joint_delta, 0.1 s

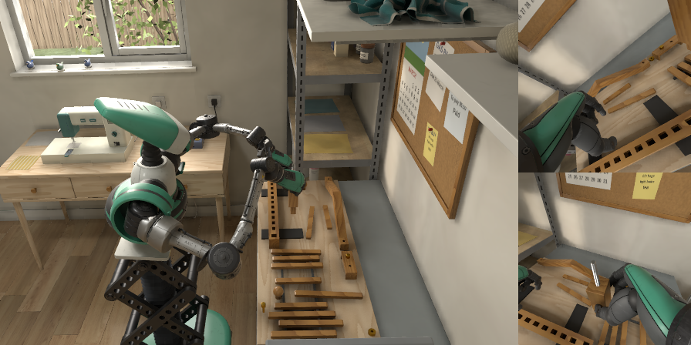R joints 75 28 -51 109 53 -85 75, 514 23 293, 1 48 -88, 100 0 0, 16, tips 15 26 124, 15 69 125, 6 45 63, -10 42 56, -22 42 51. L joints 75 68 -62 123 60 -79 53, 485 229 199, -1 -1 -100, -100 0 1, 29, tips 15 -16 125, 15 -77 125, 7 -43 74, -10 -40 66, -21 -39 59. Torso joints 279. Base. Camera 425 -1316 1185, -2 85 -52, 100 0 -3

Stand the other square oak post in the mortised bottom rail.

R401556538624488559574485t501517495i502483495m500500500r500500500l500500500 L501500500501499499500499t500499500m500500499r500500500l500500500 B500500500
